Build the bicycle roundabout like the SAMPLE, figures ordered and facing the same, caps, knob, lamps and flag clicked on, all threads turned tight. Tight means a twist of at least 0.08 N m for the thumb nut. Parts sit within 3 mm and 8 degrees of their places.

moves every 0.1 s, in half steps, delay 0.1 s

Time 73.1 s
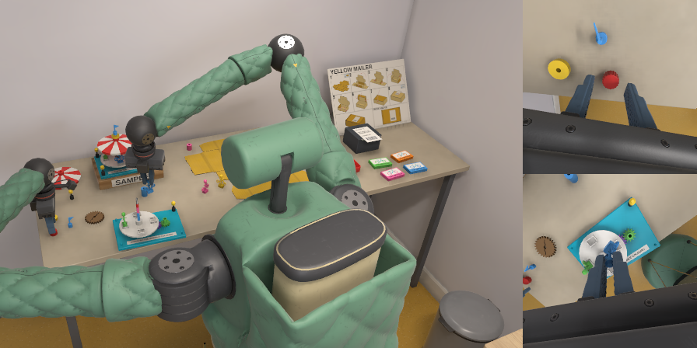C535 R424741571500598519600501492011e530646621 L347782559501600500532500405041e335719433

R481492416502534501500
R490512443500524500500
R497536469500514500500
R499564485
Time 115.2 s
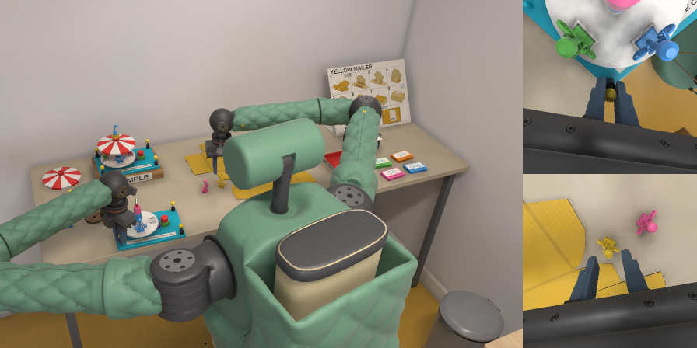C535 R479772634500600500402500479032e605703640 L406781546500600500582500442013e335723442

L503488499
hold
L501494498
hold
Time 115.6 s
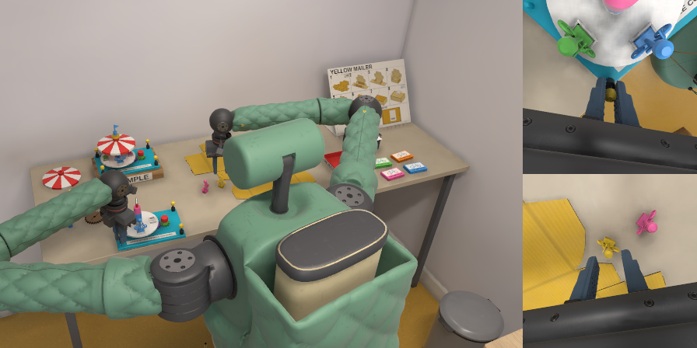C535 R479772634500600500402500479032e605703640 L406780546500600500582500442013e335723442

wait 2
L501500498
L498502499
L496504499
L499506497
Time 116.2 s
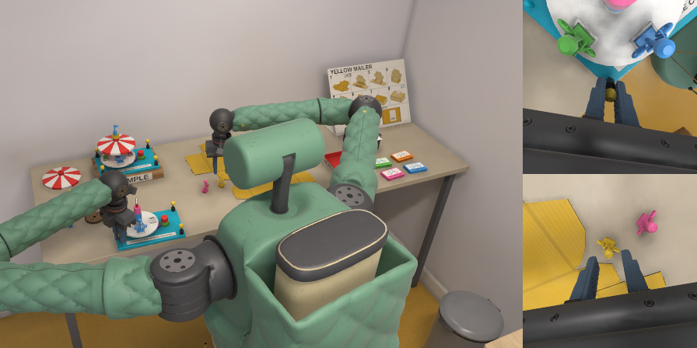C535 R479772634500600500402500479032e605703640 L406780546500600500582500442013e335723442

L501508498
L503510499
L503510499
L501508498
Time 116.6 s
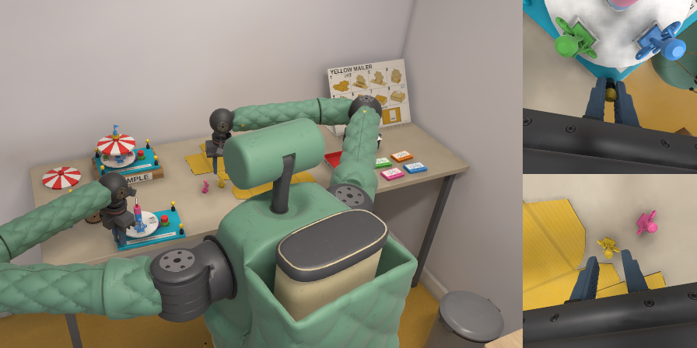C535 R479772634500600500402500479032e605703640 L405782546500600500582500442013e335724442

L501508498
L501512498
L501518498
L501522498
